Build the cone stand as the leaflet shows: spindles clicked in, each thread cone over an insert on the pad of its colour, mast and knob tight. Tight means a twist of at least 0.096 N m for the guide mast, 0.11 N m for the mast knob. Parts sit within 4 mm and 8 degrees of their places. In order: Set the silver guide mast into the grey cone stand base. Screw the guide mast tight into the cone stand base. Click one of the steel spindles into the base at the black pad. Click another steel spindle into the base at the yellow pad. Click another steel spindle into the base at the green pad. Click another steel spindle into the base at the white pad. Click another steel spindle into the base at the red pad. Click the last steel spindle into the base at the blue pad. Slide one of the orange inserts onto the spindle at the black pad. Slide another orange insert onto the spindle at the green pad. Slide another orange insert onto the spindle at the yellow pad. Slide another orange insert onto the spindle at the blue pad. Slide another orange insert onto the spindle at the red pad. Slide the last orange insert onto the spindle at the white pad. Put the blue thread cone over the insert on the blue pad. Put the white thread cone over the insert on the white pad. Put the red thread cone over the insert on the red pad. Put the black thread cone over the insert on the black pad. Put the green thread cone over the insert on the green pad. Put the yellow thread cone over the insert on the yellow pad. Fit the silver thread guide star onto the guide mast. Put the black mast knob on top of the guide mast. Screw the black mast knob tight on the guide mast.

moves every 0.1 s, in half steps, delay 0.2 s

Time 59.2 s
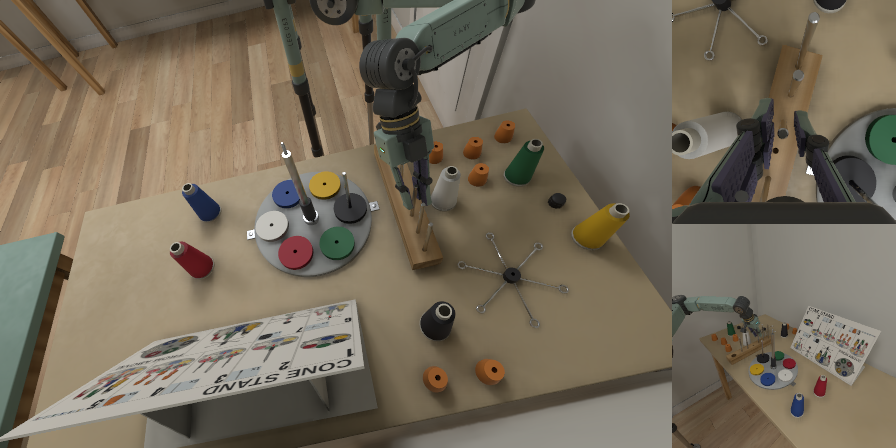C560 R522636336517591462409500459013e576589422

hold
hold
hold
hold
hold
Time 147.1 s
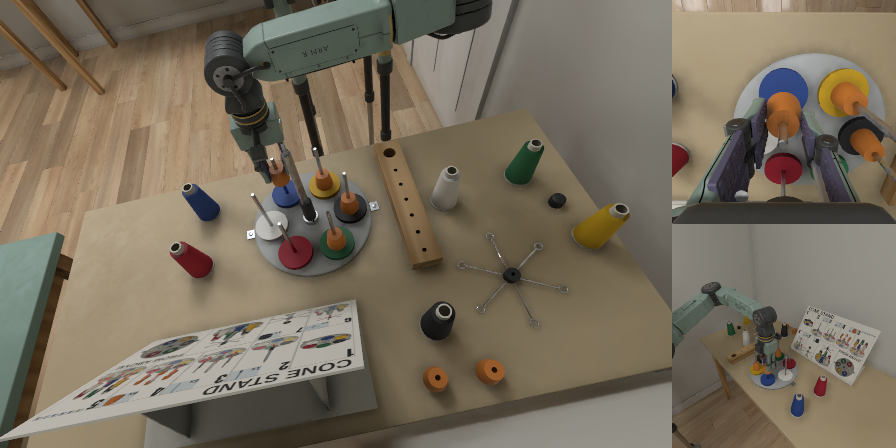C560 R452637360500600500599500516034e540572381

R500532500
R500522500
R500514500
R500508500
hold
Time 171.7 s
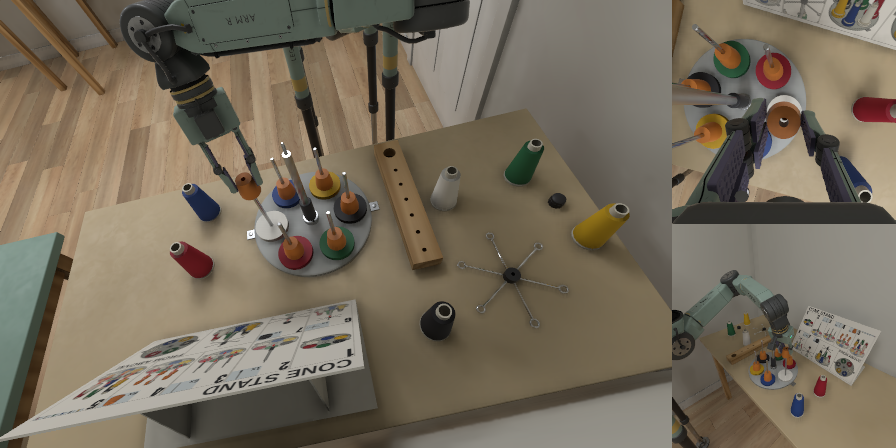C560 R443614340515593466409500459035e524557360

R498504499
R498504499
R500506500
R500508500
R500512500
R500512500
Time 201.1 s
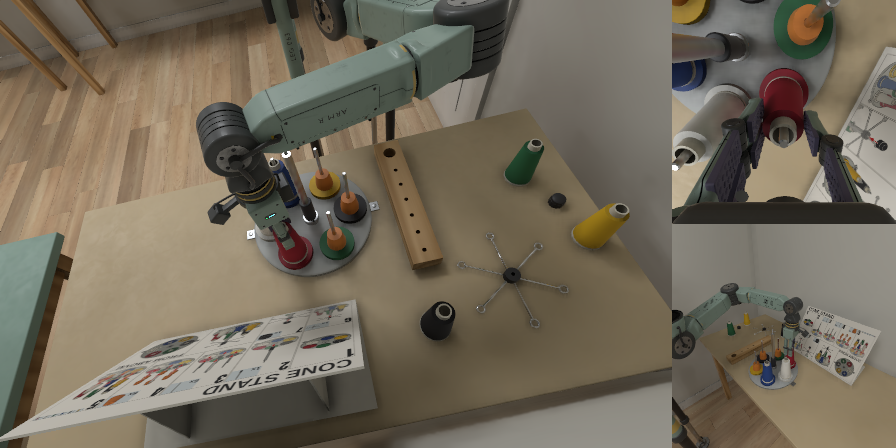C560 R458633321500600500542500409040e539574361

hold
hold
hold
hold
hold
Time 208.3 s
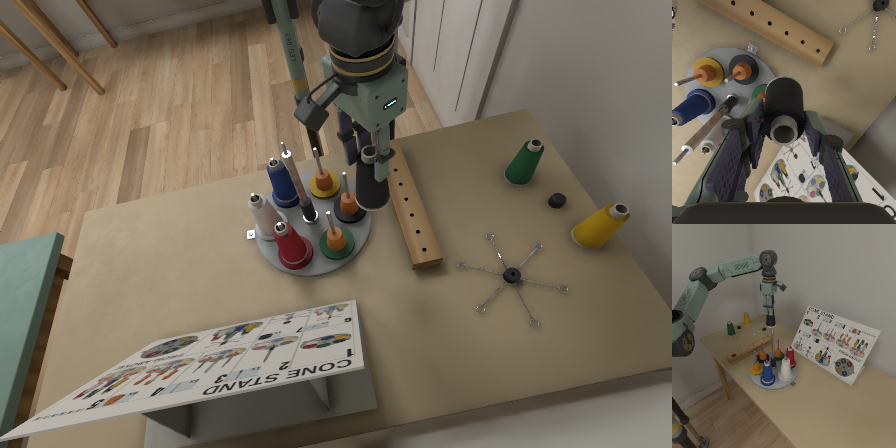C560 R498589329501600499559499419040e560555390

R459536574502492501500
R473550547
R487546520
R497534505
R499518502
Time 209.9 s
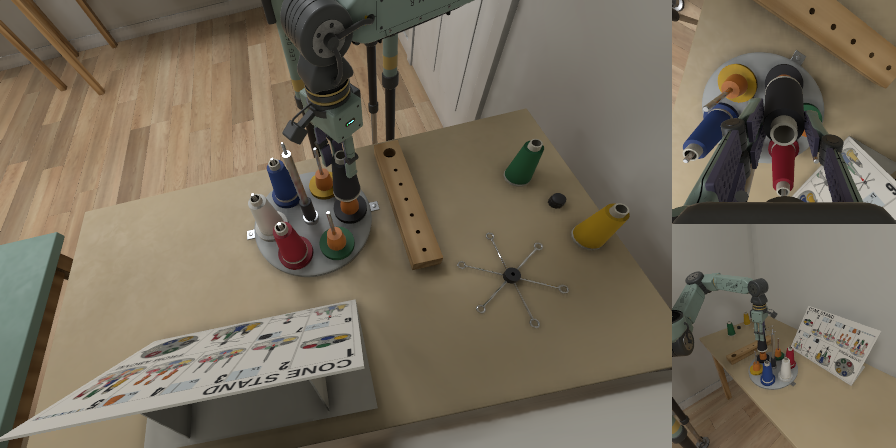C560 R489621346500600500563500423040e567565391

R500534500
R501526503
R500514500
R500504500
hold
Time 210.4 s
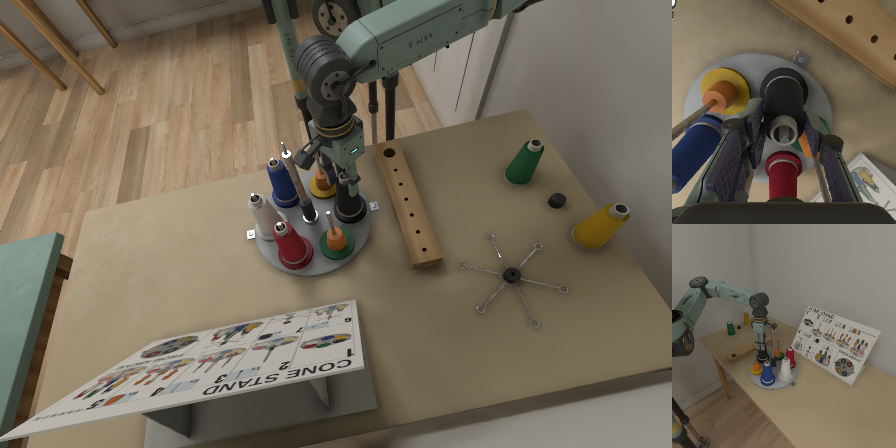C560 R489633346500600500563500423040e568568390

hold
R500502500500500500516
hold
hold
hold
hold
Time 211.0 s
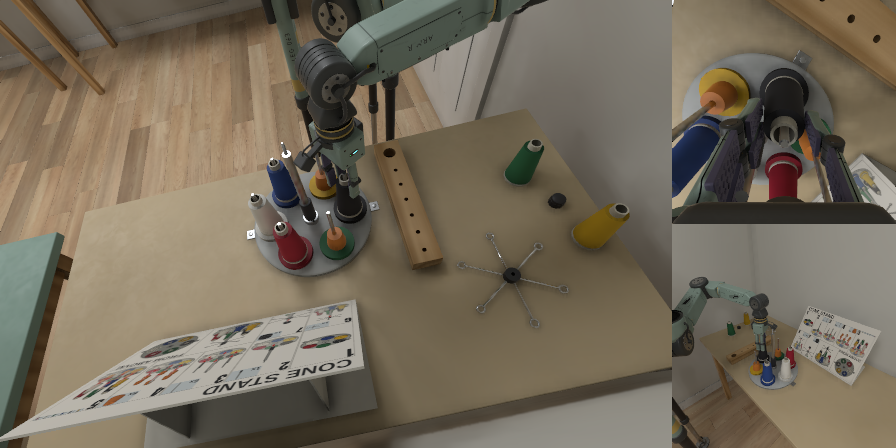C560 R489633346500600500563500423049e568569390

hold
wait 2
R500486500
R500472500
R500460500
R504452500
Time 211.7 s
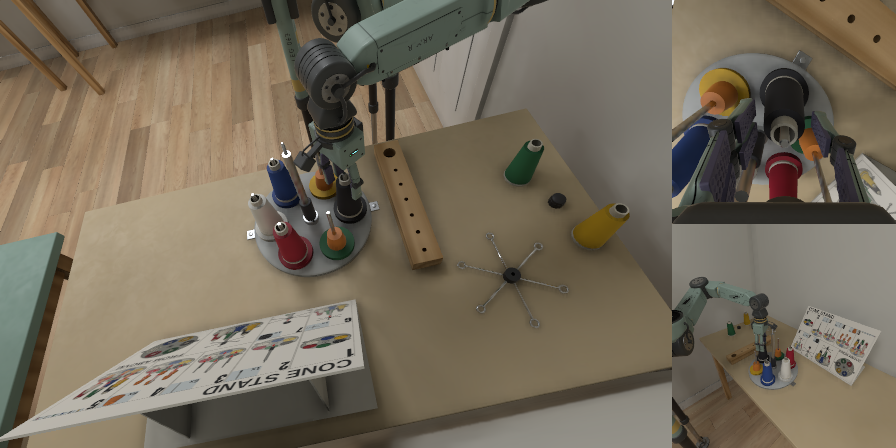C560 R489631346500600500563500423056e568567391

R519438503
R540428505
R573438511
R601456514
R620476517
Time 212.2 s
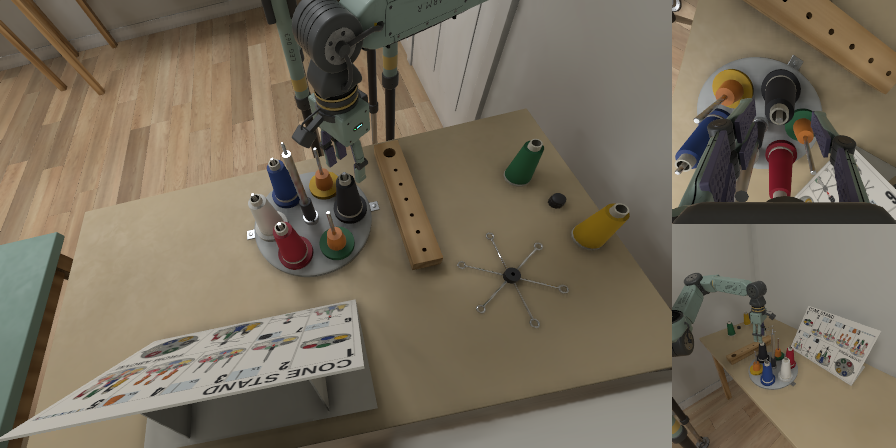C560 R495616347500600500563500423056e571563399

R623490519502500501503
R624500517
R624508517501500498504e522510595
R622514517e514502591
R620518516e512516576
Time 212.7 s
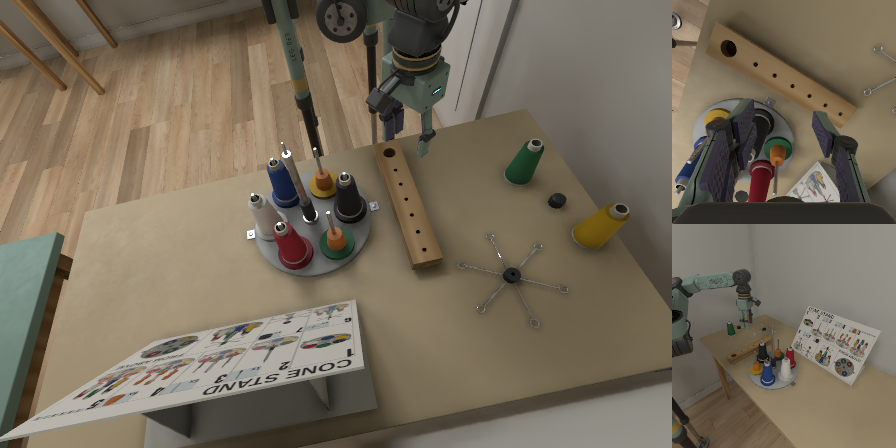C560 R526611352499600500563501423060e581570424

R625524516e505506577
R624526517501500498503e500498570
R624522517e500508556
R622520517
R620520517
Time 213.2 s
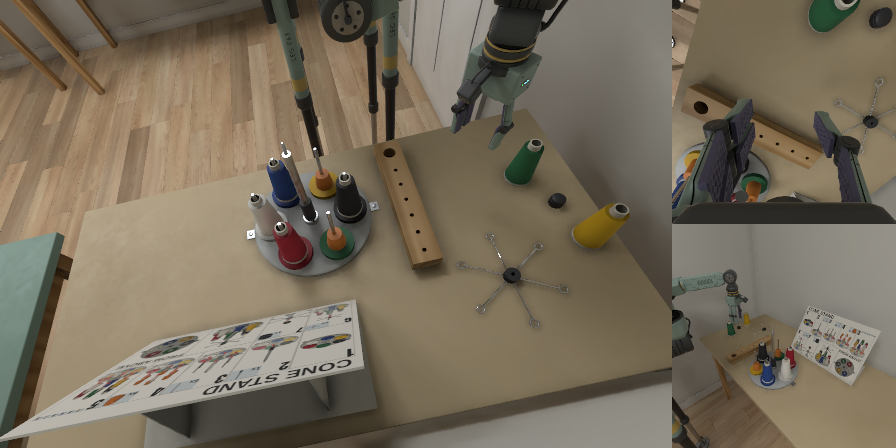C560 R558616356499600500563501423064e582572443

R609518516
R585514510
R564512507
R532506503
R509502500
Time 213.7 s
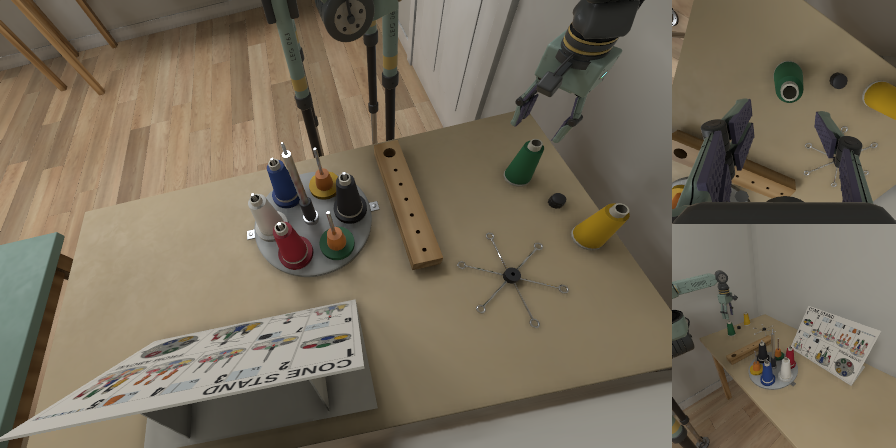C560 R585621360499600500563501423064e583577449

hold
hold
hold
R493506501
R487516500
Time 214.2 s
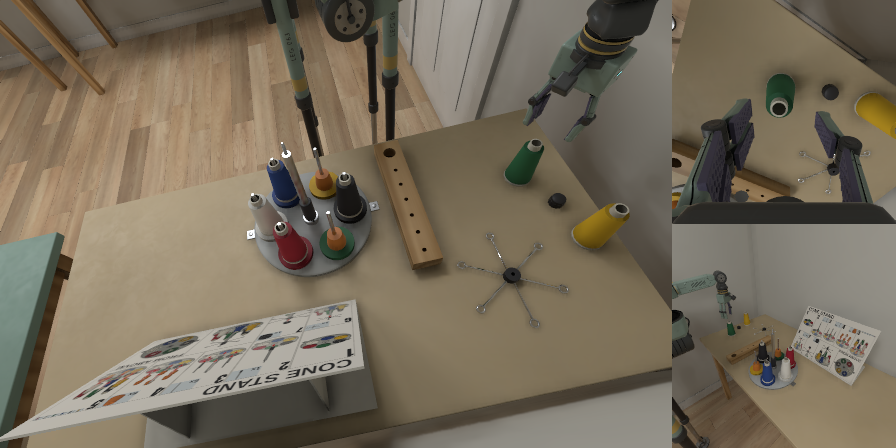C560 R588621360500600500563500423064e583577449

R488528501
R493540501
R497550501
R498558499
R499554502
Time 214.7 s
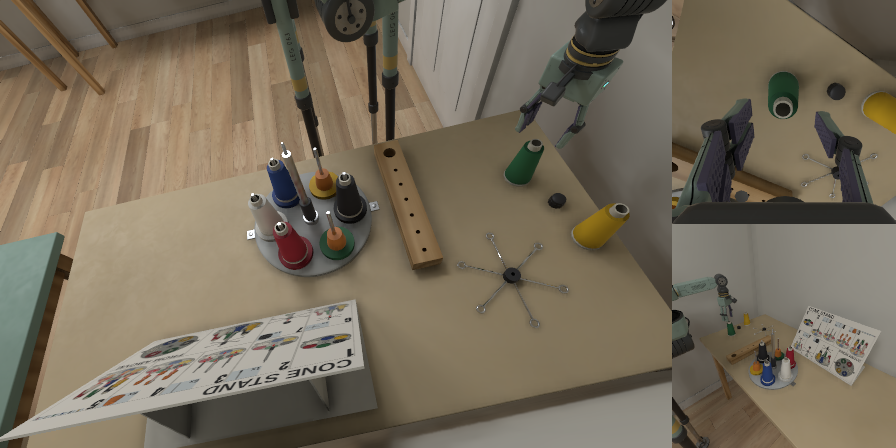C560 R585628360500600500563500423064e583581450

R500544500
R500524500
hold
hold
R500498500500500500460
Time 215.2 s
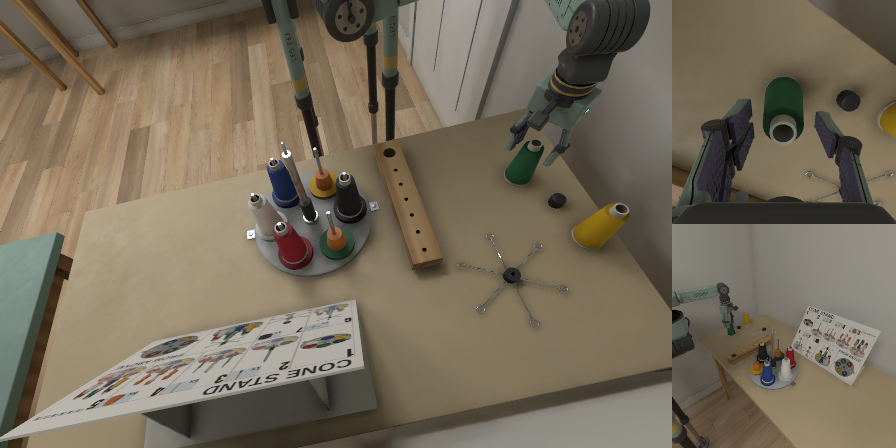C560 R585639360500600500563500423064e584585450

R500500500500500500460
R500500500500500500460
R500500500500500500460
R500500500500500500460
R500500500500500500460
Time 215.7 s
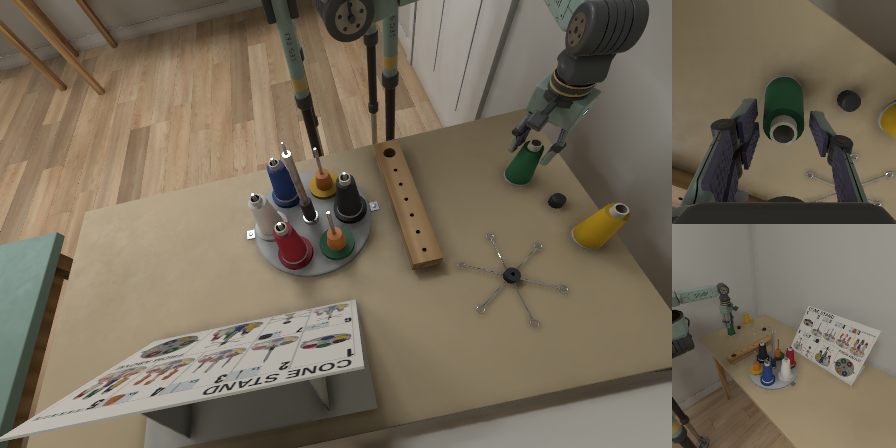C560 R585639360500600500563500423044e584585450

hold
hold
hold
hold
R500488500
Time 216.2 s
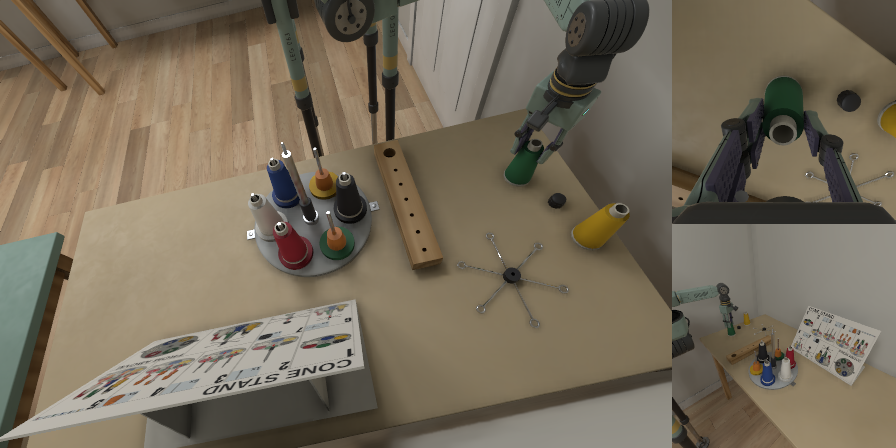C560 R585639360500600500563500423040e584585450

R500476500
R500462500
R498450499
R480428494
R459412488
R430412479
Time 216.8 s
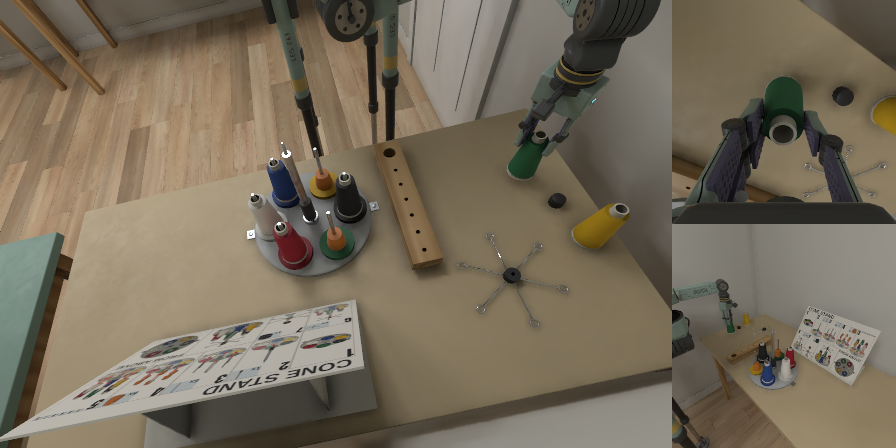C560 R585630360500600500563500423040e583580449

R407420471
R396434466
R391440466
R390442465
R390442465
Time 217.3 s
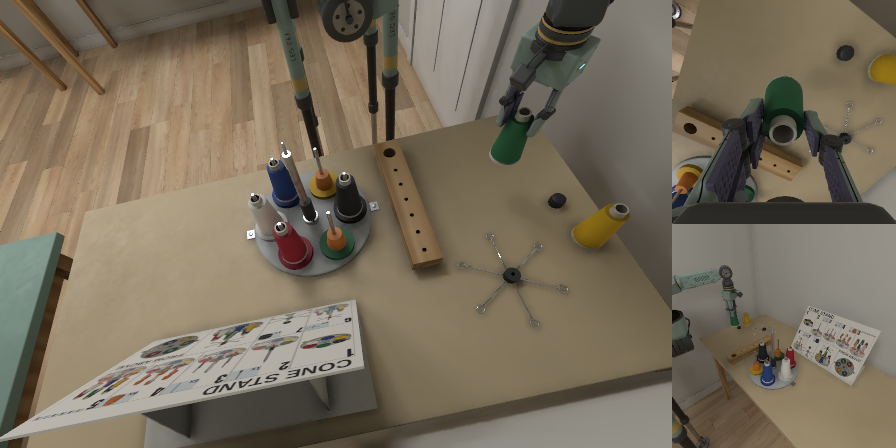C560 R563609353500600500563500423040e581566438

R387444461
R388448459
R384454458e467464417
R382458458e468482406
R380466458e461482405
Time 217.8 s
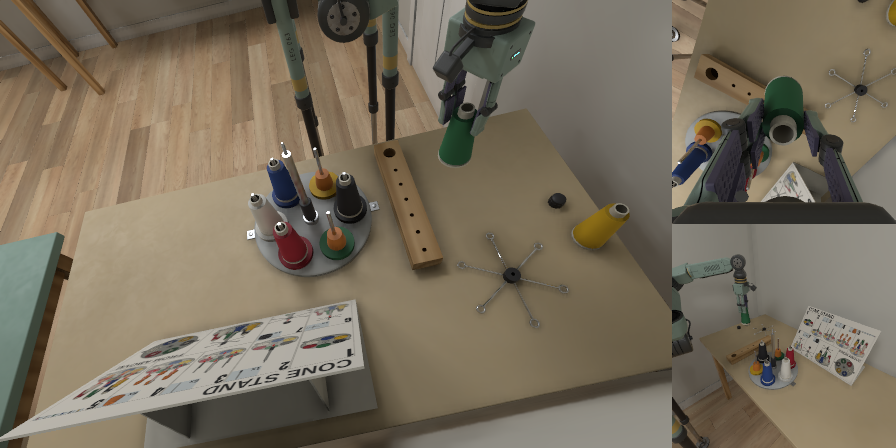C560 R534595344500600501563500423040e573554419

R383474457e454488402
R379480455e447496398
R381490456e440494408
R383506457e439508405
R392522461e444522412
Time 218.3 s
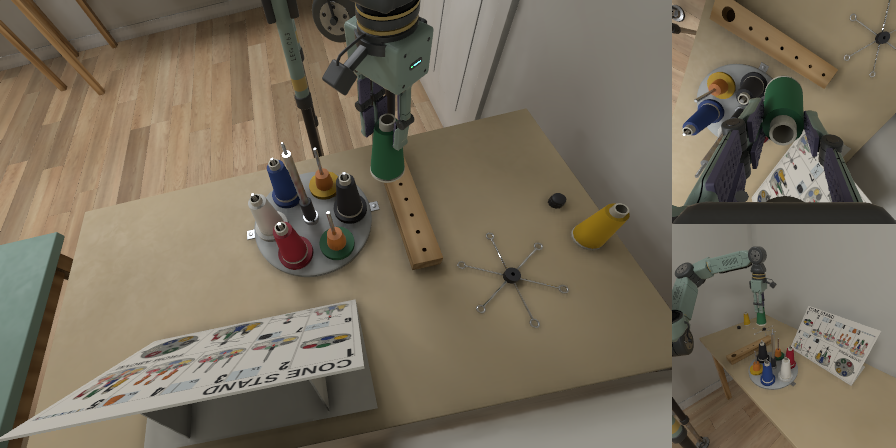C560 R502587332500600501563501423040e560551392

R423544471
R453556482
R481550493
R496534498
R502518501
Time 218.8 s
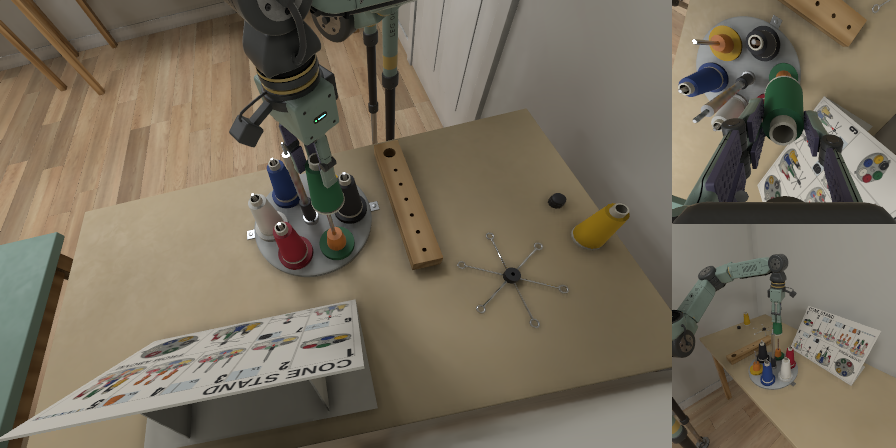C560 R481596325500600501563500423040e551556377

R502506501
hold
hold
R503528499
R503558499
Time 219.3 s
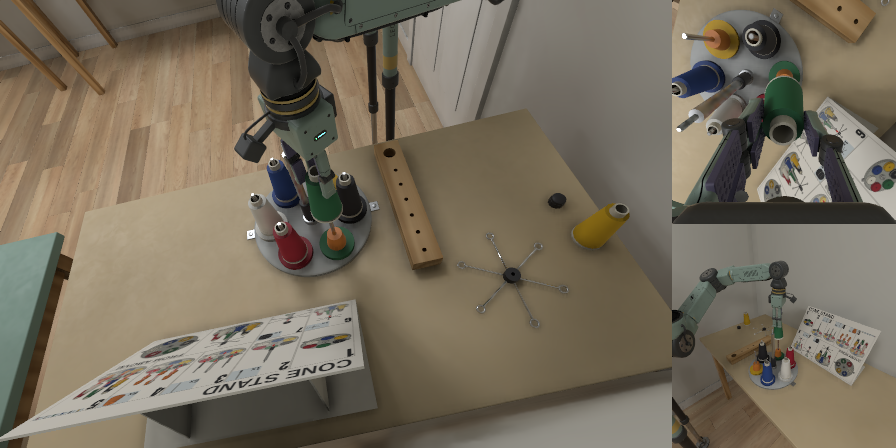C560 R481600325500600501563500423040e552557377

R503578499
R500584500
R500584500
R500580500
R500568500
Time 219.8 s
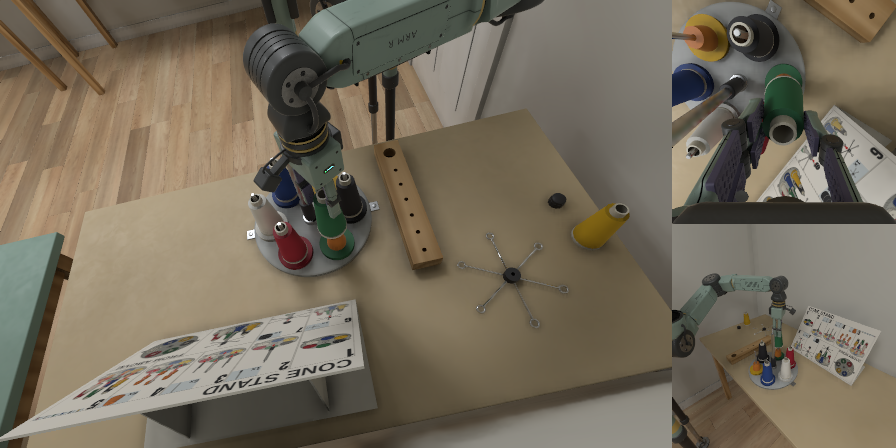C560 R481619324500600501563500423040e555565376

R500552500
R499538502
R501526503
R500512500
hold
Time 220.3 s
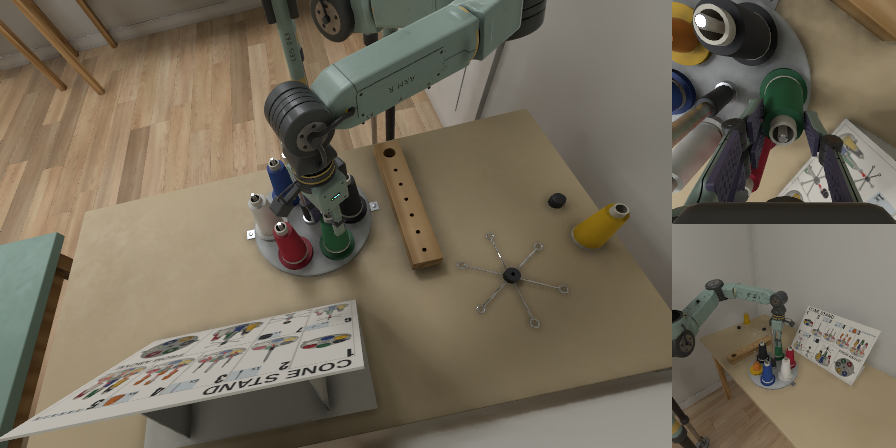C560 R481633325500600501563501423040e556571374

R500500500
hold
R500500500500500500516
hold
hold
hold
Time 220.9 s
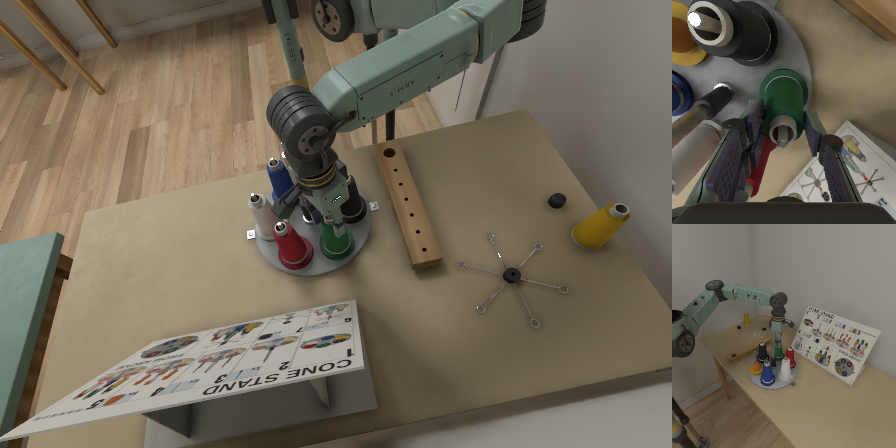C560 R481633325500600501563501423043e556571374

hold
hold
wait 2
R500488500
R500474500
R500460500
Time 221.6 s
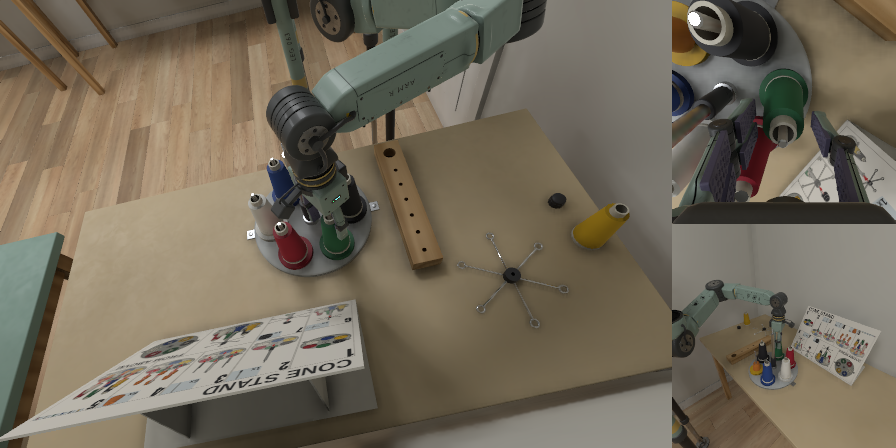C560 R481632325500600501563501423056e556571374

R504450500
R521434499500498500500
R541426499501496498500
R576434497
R603454497502496496500
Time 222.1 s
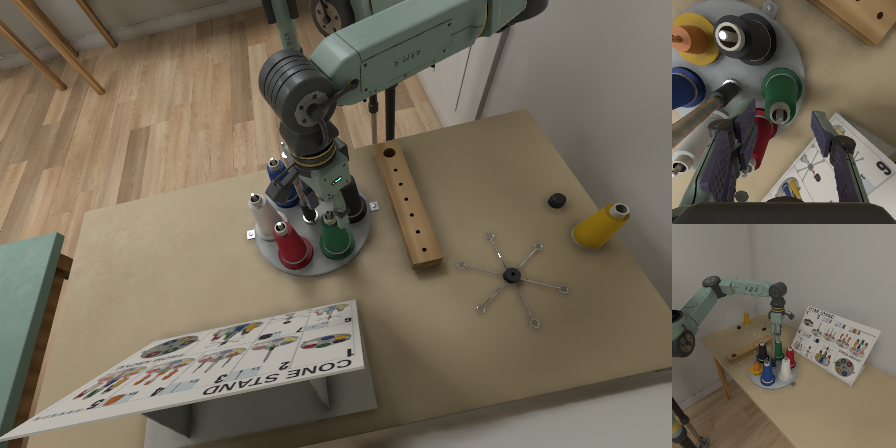C560 R485617324500600500564500423056e557565378

R619474497504494497500
R626486496505492496503
R624496495505492496500
R627502494505494496500
R627508494505494496500
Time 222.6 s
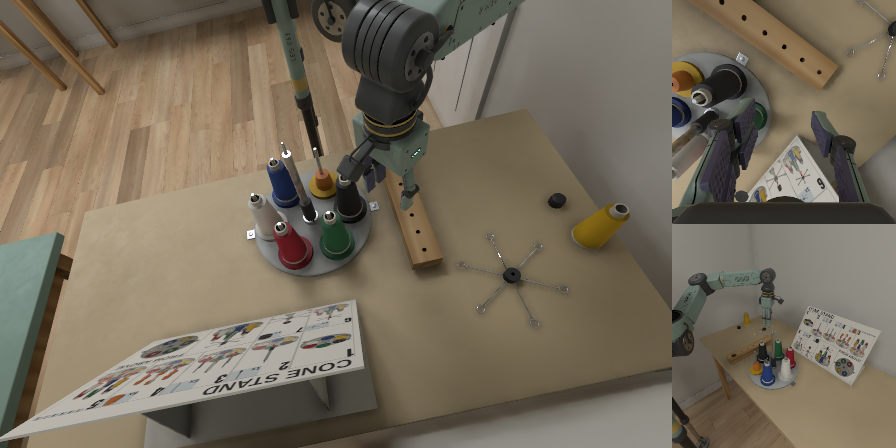C560 R515610323502600503568501427059e568564393

R627512494504492493500
R623516494503492495500
R625520493503492495503
R624520492505492496500
R622520491505492494504
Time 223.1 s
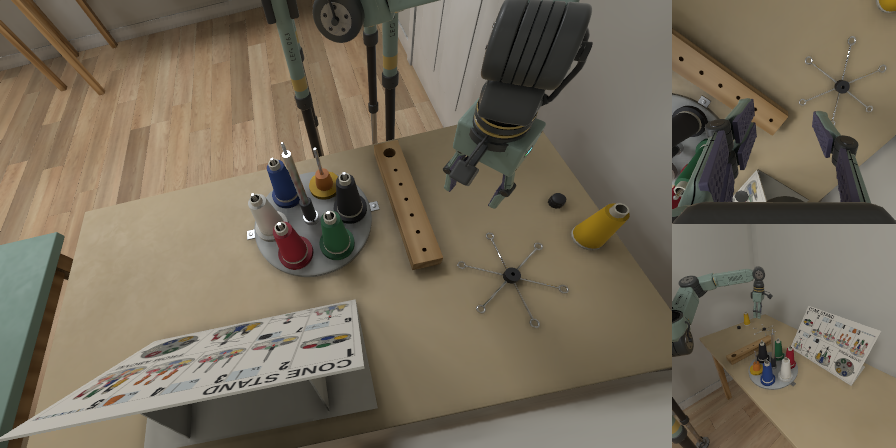C560 R549613322505600507573501432059e574568402

R626520492504492493500
R626520492504492493500
R624518492503492495500
R624516492505492496500
R619514492503494495500
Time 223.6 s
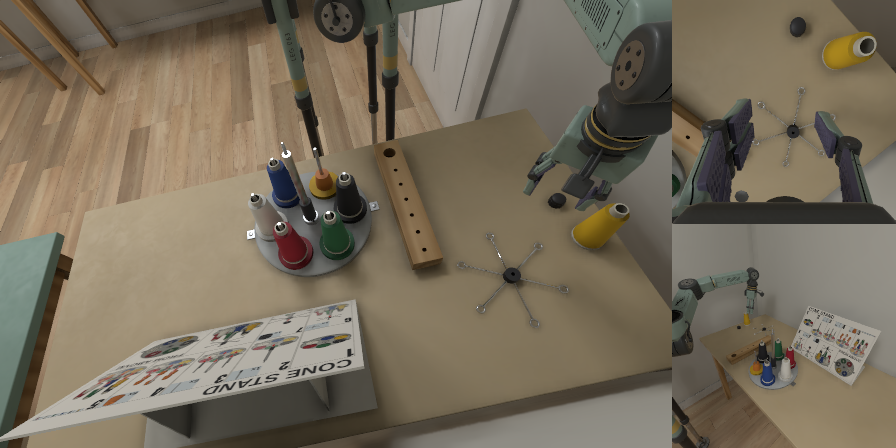C560 R582619320508599512578501438063e575571402

R610514492503494495500
R590512493503494495500
R565510493
R532504494
R509500496499500497500
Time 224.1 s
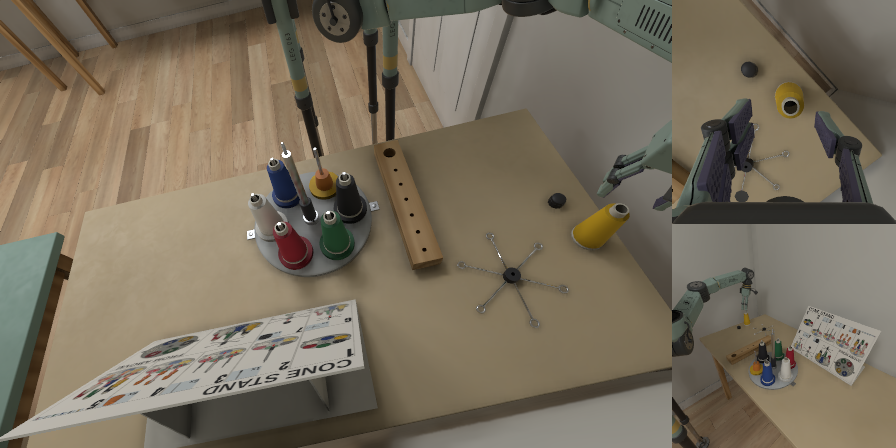C560 R608622319510598516581502442063e572575393

hold
hold
hold
hold
R493506501
R488516501
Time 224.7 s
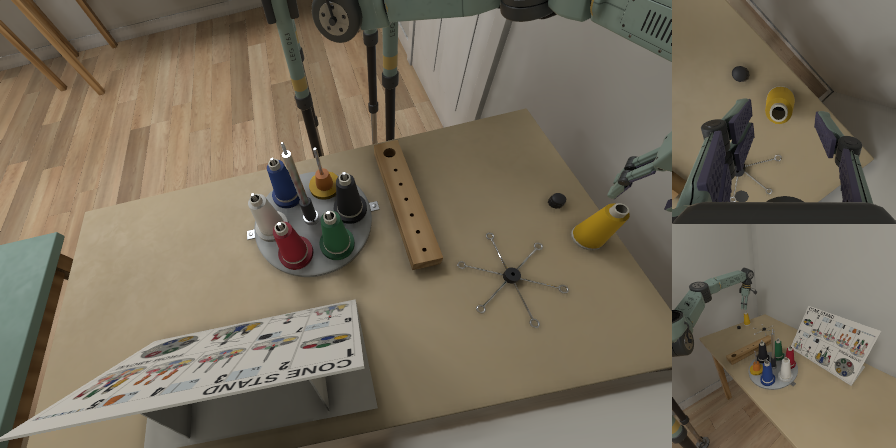C560 R609622318511598516581500442063e571575393

R490528502
R495538502
R497550501
R498558499
R500556500
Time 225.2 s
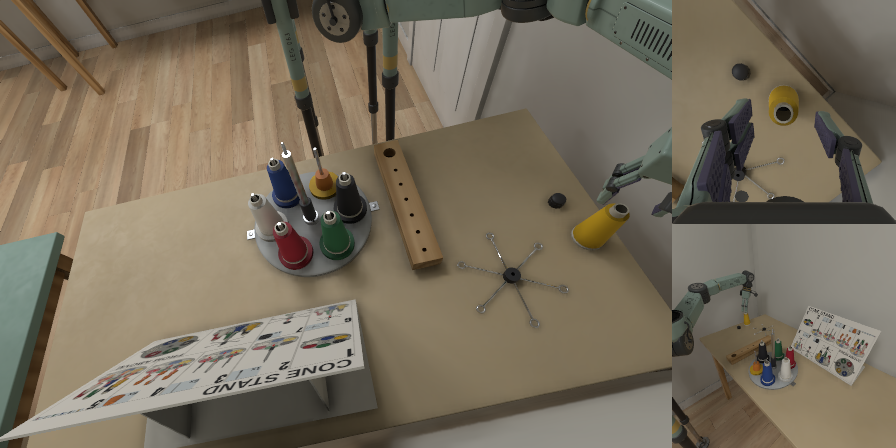C560 R607628319511598516581500442063e574578395

R500544500
R500522500
R500508500
hold
R500500500500500500460
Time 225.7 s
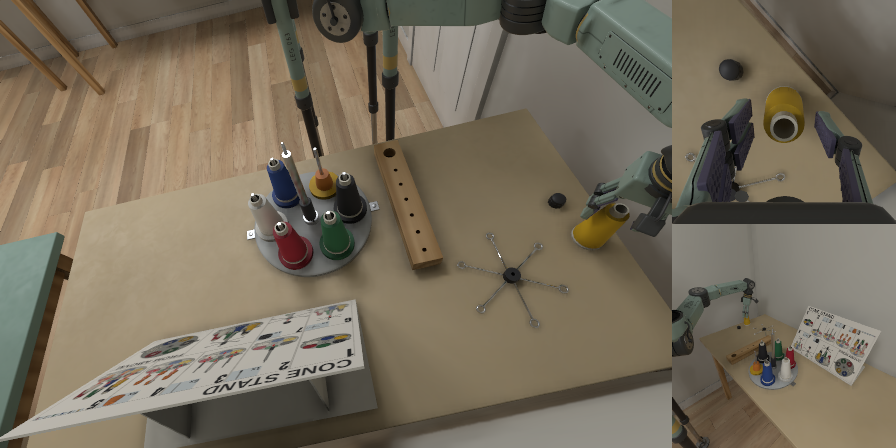C560 R607639319511598516581500442063e575582396

R500500500500500500460
R500500500500500500460
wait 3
R500500500500500500460
R500500500500500500460
R500500500500500500460
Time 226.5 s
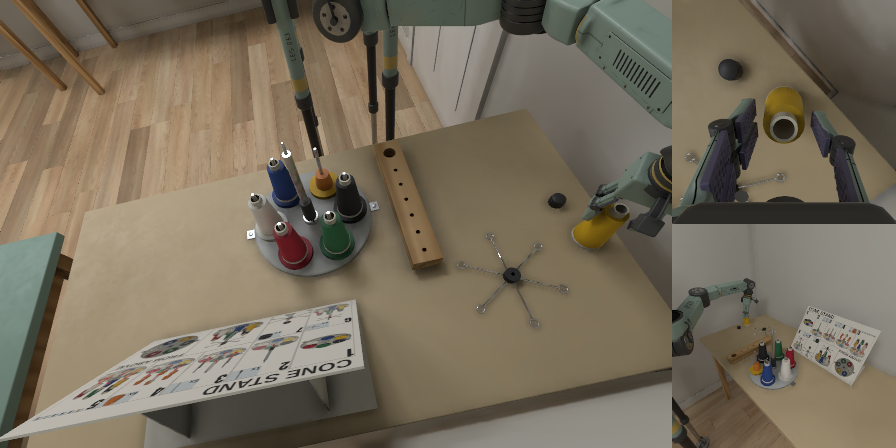C560 R607639319511598516581500442047e575582396

R500500500500500500490
R500500500500500500490
R500500500500500500490
hold
hold
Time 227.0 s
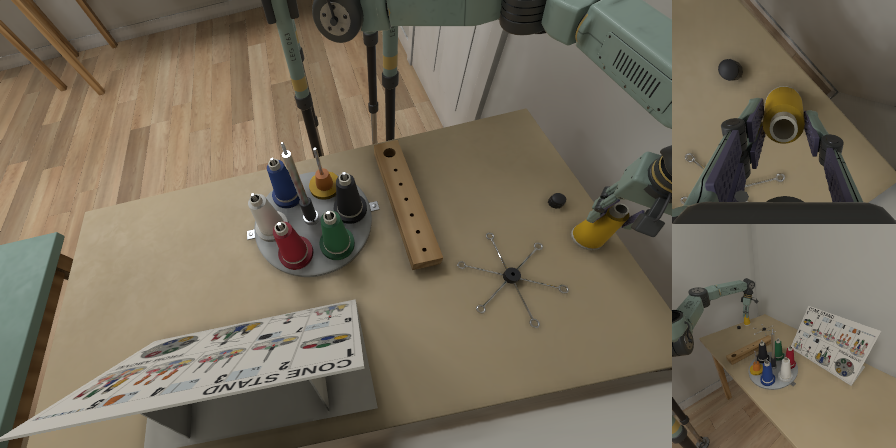C560 R607639319511598516581500442040e575582396

R500488500
R500476500
R500462500
R497450501
R478428507500496500500
R457412514500492500500
R429414524500488500500
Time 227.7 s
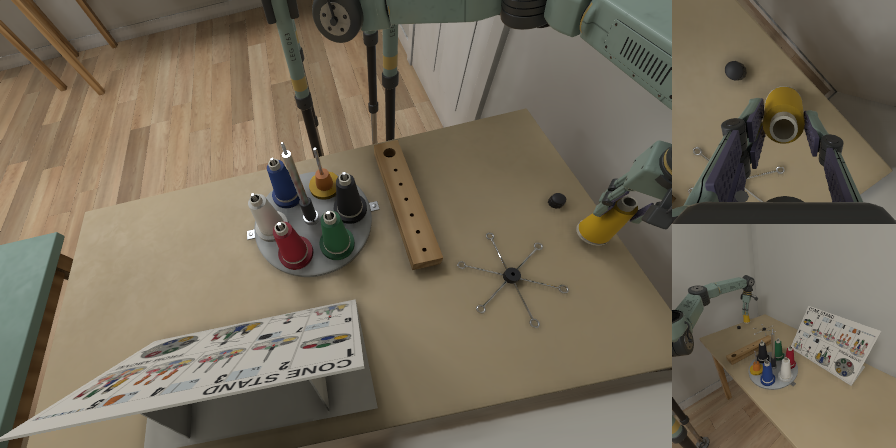C560 R607631319511598516582500442040e574577396

R405424531502484501500
R390438537502482501500e506468539
R387448538502480501500
R385454539501480503500
R383456538501480503500
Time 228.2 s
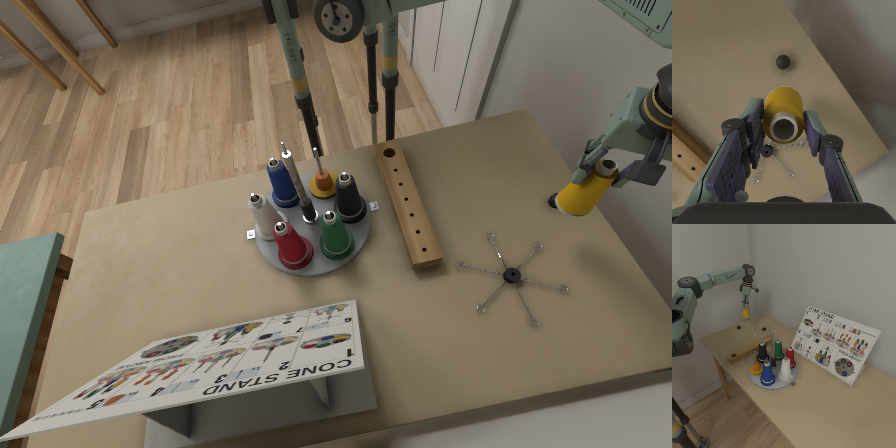C560 R584611326510598516588499453040e575566406

R385458539502480501500
R382458540502480501500
R382458540501480503500
R378456540501480503500
R380460539501480503500
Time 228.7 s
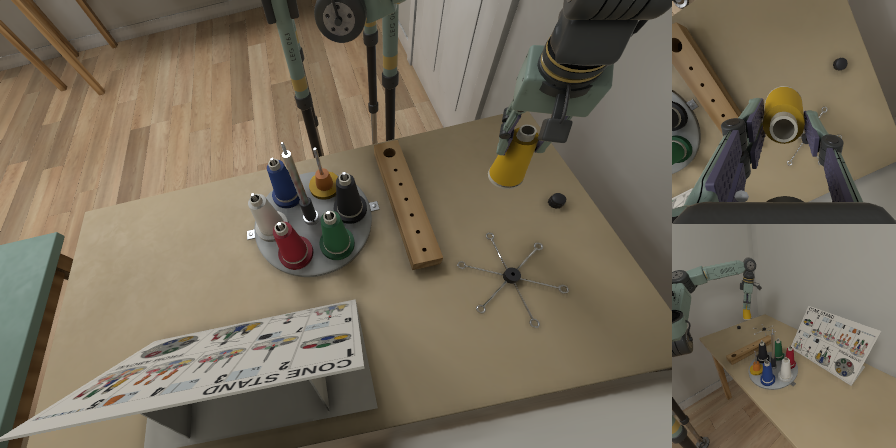C560 R554599337507598518595499469040e573557411

R379462538501480503500
R378468540501478503500e481478485
R378472540501478503500e483486477
R378478540501480503500e485496465
R375480541502478501500e484506449
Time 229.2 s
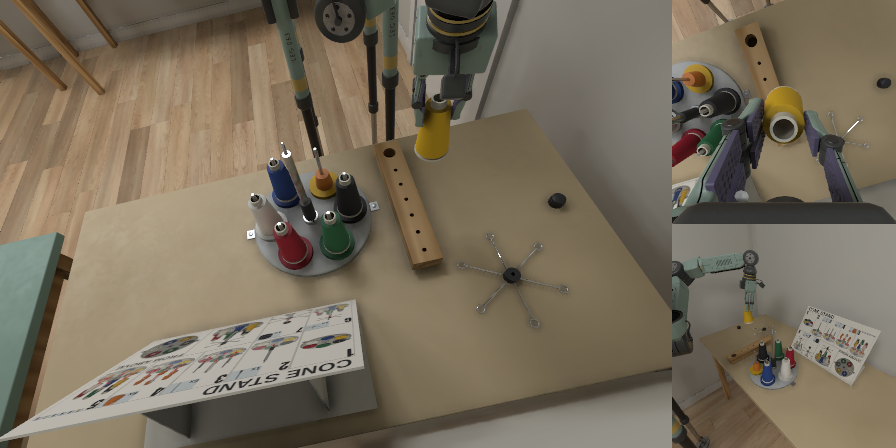C560 R522590347503598518599499487040e568549410

R375488541502478501500e478506443
R372496542501478503500e472508438
R377512542501478503500e472520429
R383528538501480503500e470532419
R415546525501484503500e479540433
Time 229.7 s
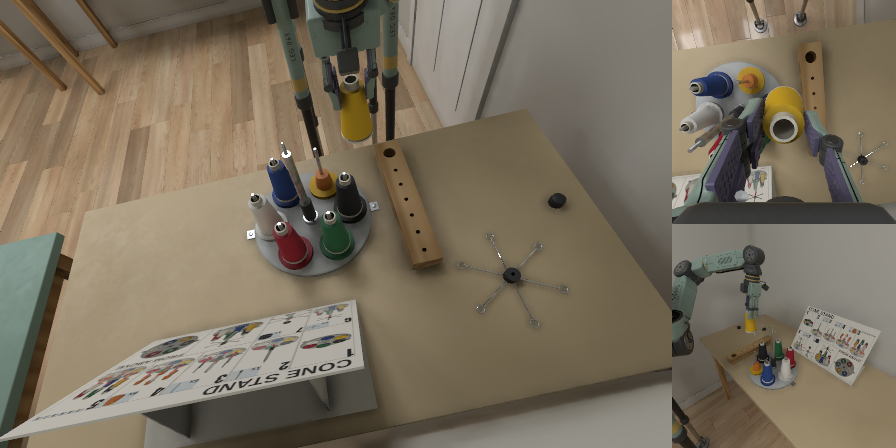C560 R490587358500598519600499506040e561550395

R447556515501490503500e491534457
R476550508501494503500e503526481
R492534503
R497518501
hold
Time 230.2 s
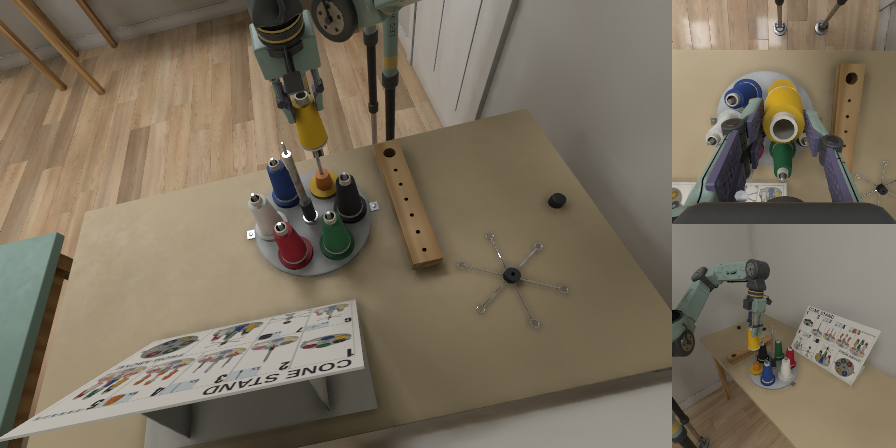C560 R475598363497598519599500517040e559557385

R500500500
hold
R501504498
R501528498
R501556498
R501576498
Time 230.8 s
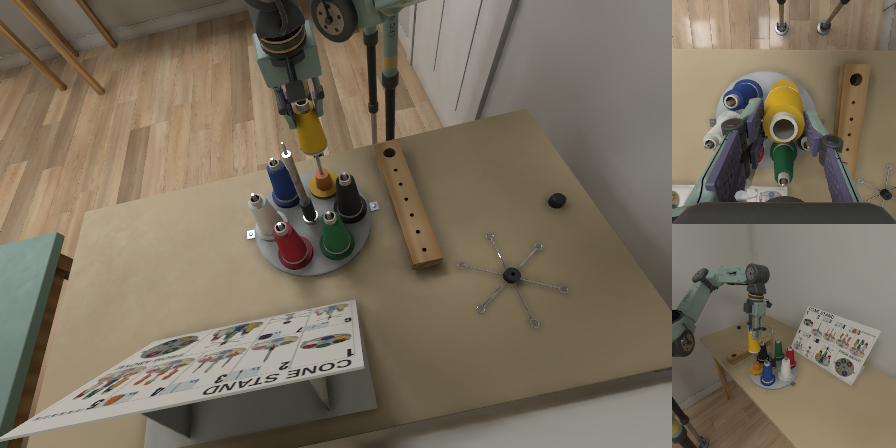C560 R475601363497598519599500517040e559559385

R500582500
R500586500
R500582500
R500570500
R500552500
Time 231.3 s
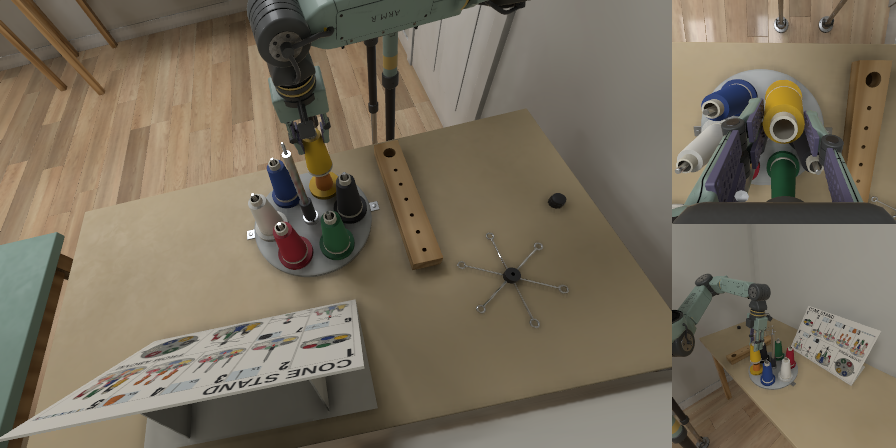C560 R475621363497598520599500517040e561567382

R500536500
R499526502
R500514500
hold
hold
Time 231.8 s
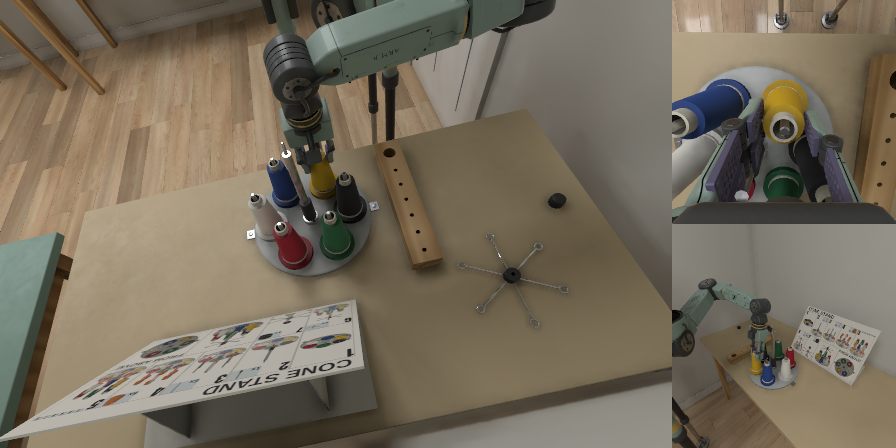C560 R474633363497598519599500517040e562571381

R500500500
R500500500500500500516
hold
hold
hold
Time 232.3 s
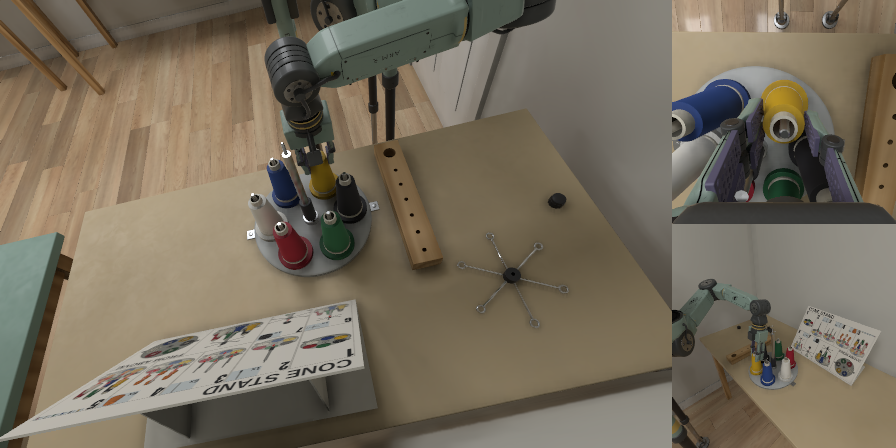C560 R475633363496598519599500517047e562571381

hold
hold
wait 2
R500488500
R500474500e499494502
R500460500e498490504
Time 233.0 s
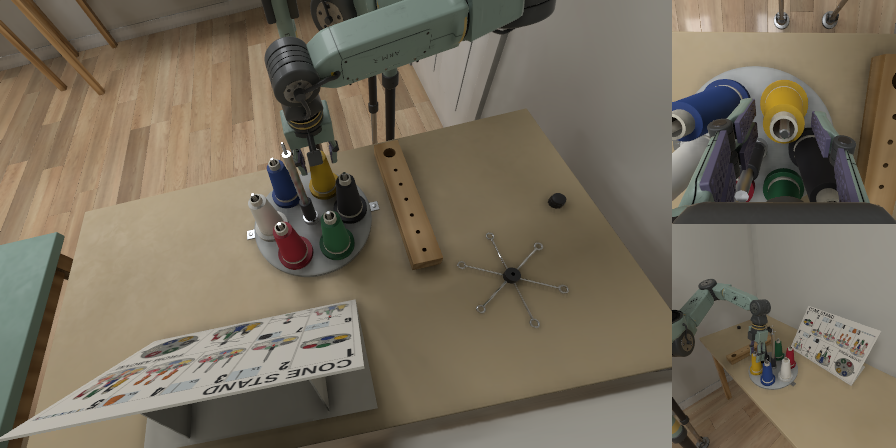C560 R475632363496598519599500517056e562570381

R503452499
R516438490
R534432477498498499500
R562444458496496498500
R586464443496494498497
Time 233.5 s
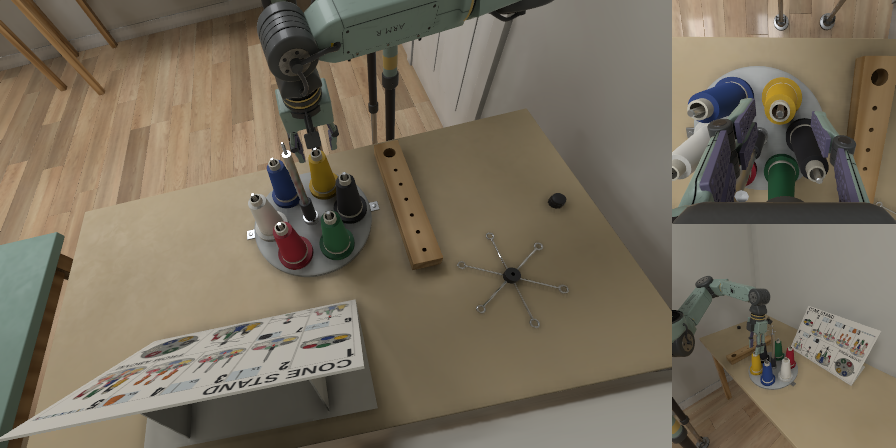C560 R478618361496598518599500517056e563566385

R602484434496494500500
R605502433494494499500
R607514429493494496500
R604524430493492496500
R602532429493492496500e515500528
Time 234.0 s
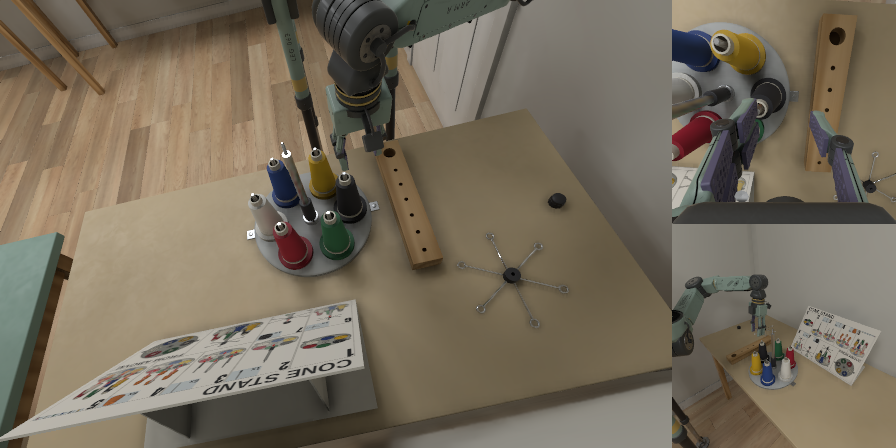C560 R503614345496599514597501522053e572570396

R597538431493492496496e509498521
R597544431493492496500e509512509
R597550431493492496496
R594548432491492495500
R597548431491490495500
